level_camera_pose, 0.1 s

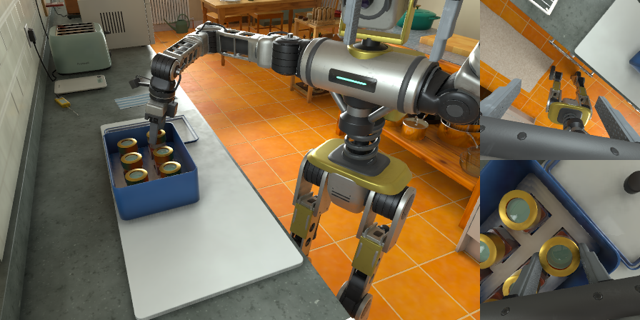R -246 505 915, -24 97 3, 14 0 99, 53. L 206 134 499, 0 100 0, -74 0 67, 110. Base. Camera 615, 0 54 84, 100 1 0
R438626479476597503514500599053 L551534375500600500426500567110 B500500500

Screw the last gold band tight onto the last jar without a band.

R438627479476597503514500599043
